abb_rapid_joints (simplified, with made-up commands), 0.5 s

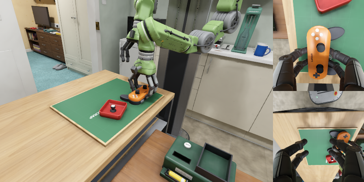R joints -19 -52 61 115 117 141 58, 340 -139 131, 28 -4 -96, 13 99 0, 60, tips 18 -38 146, 18 38 146, -18 38 146, -18 -38 147. L joints -32 -10 57 59 131 132 -113, 436 -30 36, 2 -1 -100, -13 -99 1, 49, tips 18 32 146, 18 -33 146, -18 -33 146, -18 32 146. Torso joints 768. Base. Camera 970 196 346, -80 -38 -47, -46 89 6
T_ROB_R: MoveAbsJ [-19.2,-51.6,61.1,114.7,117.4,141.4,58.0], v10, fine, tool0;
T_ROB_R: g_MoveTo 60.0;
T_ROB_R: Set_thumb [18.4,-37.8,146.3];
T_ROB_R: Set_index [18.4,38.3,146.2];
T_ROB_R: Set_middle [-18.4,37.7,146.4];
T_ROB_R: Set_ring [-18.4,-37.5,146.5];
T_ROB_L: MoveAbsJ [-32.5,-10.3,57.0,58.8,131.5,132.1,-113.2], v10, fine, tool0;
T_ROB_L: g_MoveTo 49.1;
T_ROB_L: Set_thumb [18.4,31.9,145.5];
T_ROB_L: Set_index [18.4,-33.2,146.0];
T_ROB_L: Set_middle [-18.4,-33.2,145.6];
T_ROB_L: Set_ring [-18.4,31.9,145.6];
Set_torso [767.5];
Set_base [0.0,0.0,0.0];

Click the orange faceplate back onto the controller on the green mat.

T_ROB_R: MoveAbsJ [-18.8,-51.5,61.7,114.2,117.3,141.8,57.4], v10, fine, tool0;
T_ROB_R: g_MoveTo 60.4;
T_ROB_R: Set_thumb [18.4,-37.8,146.0];
T_ROB_R: Set_index [18.4,38.4,146.1];
T_ROB_R: Set_middle [-18.4,37.8,146.3];
T_ROB_R: Set_ring [-18.4,-37.6,145.9];
T_ROB_L: MoveAbsJ [-32.4,-9.7,55.2,58.4,132.7,130.6,-112.2], v20, fine, tool0;
T_ROB_L: g_MoveTo 34.3;
T_ROB_L: Set_thumb [18.4,3.1,135.6];
T_ROB_L: Set_index [18.4,9.3,129.2];
T_ROB_L: Set_middle [-18.4,8.9,128.4];
T_ROB_L: Set_ring [-18.4,-9.4,128.7];
Set_torso [765.8];
Set_base [-0.1,-0.1,0.0];
